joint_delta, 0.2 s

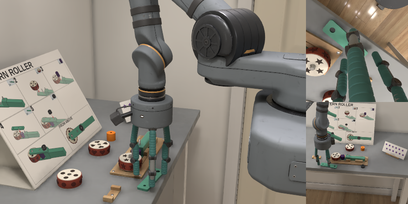R joints 6 28 48 146 3 -17 72, 393 -132 33, 0 1 -100, -98 18 0, 66. Torso joints 821. Camera 150 730 519, 25 -91 -32, -96 -27 1

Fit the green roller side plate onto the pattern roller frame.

R499501518493504487494500
